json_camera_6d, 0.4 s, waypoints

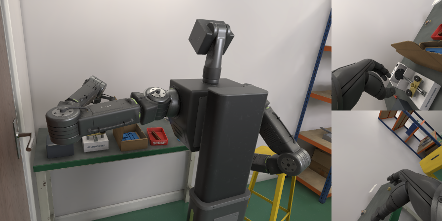R 282 137 1343, -64 -36 68, 77 -20 61, 81, tips 13 -10 103, 18 89 104, 3 90 105, -11 90 102, -24 88 86. L -333 -13 1145, -32 78 54, 8 59 -81, 25, tips 13 -20 104, 20 -58 105, 5 -58 105, -8 -33 55, -18 -33 50. Base. Camera 653, 8 -94 -34
{"right": {"position": [0.282, 0.137, 1.343], "rotation": [0.083, -0.911, -0.404, 0.767, -0.201, 0.609], "gripper": 0.081, "thumb": [0.013, -0.010, 0.103], "index": [0.018, 0.089, 0.104], "middle": [0.003, 0.090, 0.105], "ring": [-0.011, 0.090, 0.102], "little": [-0.024, 0.088, 0.086]}, "left": {"position": [-0.333, -0.013, 1.145], "rotation": [0.942, 0.218, 0.255, 0.082, 0.587, -0.806], "gripper": 0.025, "thumb": [0.013, -0.020, 0.104], "index": [0.020, -0.058, 0.105], "middle": [0.005, -0.058, 0.105], "ring": [-0.008, -0.033, 0.055], "little": [-0.018, -0.033, 0.050]}, "base": [0.000, 0.000, 0.000]}

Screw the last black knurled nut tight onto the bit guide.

{"right": {"position": [0.282, 0.137, 1.342], "rotation": [0.082, -0.911, -0.404, 0.767, -0.201, 0.609], "gripper": 0.081, "thumb": [0.013, -0.010, 0.103], "index": [0.018, 0.089, 0.104], "middle": [0.003, 0.090, 0.105], "ring": [-0.011, 0.090, 0.102], "little": [-0.024, 0.088, 0.086]}, "left": {"position": [-0.333, -0.012, 1.146], "rotation": [0.942, 0.218, 0.254, 0.082, 0.586, -0.806], "gripper": 0.025, "thumb": [0.013, -0.020, 0.104], "index": [0.019, -0.057, 0.105], "middle": [0.005, -0.058, 0.105], "ring": [-0.008, -0.033, 0.055], "little": [-0.018, -0.033, 0.050]}, "base": [0.000, 0.000, 0.000]}
